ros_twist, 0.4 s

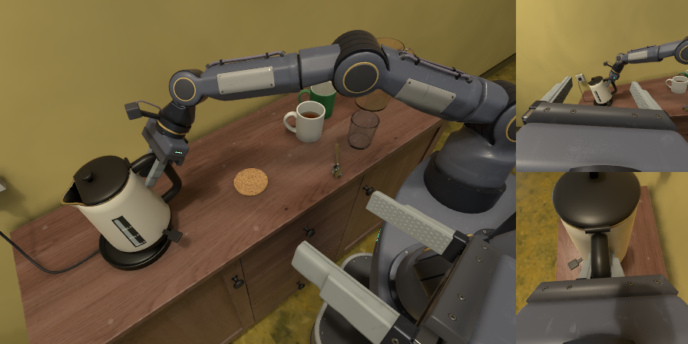R 663 250 983, 26 61 -75, 92 -39 0, 24. L 220 322 1264, 97 -24 -7, -24 -89 -39, 110. Camera 211 463 1498, 37 -52 -77, -85 -53 -5

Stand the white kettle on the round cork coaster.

right_twist: {linear: {x: -0.004, y: -0.007, z: 0.020}, angular: {x: 0.03, y: 0.00, z: 0.00}}
right_gripper: {position: 0.000}
left_twist: {linear: {x: 0.000, y: 0.000, z: 0.000}, angular: {x: 0.00, y: 0.00, z: 0.00}}
left_gripper: {position: 0.110}
